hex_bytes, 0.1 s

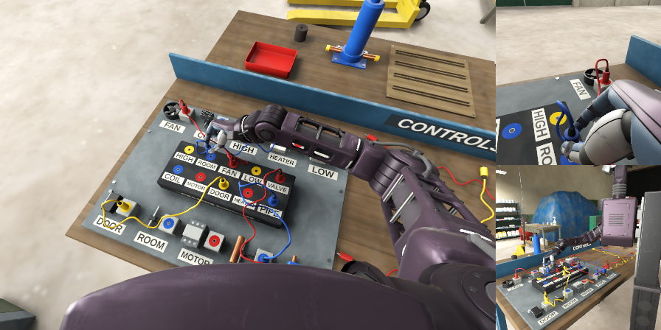R -103 510 324, -55 78 -31, -51 -1 86, 4, tips 13 28 104, 13 51 105, 6 38 53, -9 36 47, -18 35 43. Base. Head 0 62. Camera 607, 0 88 47, 100 0 0

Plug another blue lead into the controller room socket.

800800800800800800FFF800800800800800800800800800800800800800800800800800800800800
